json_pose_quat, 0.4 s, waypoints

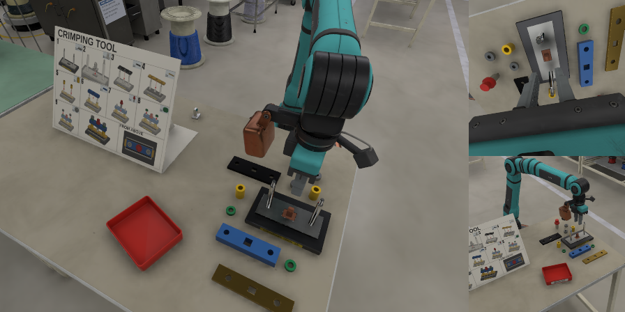R 738 191 145, 0 0 -100, 100 5 0, 28. Base. Camera 1091 219 564, -61 -31 -73, -48 88 3
{"arm": {"position": [0.738, 0.191, 0.145], "rotation": [0.001, -0.690, -0.724, -0.001], "gripper": 0.028}, "base": [0.000, 0.000, 0.000]}

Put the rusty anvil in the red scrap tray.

{"arm": {"position": [0.737, 0.190, 0.046]}}
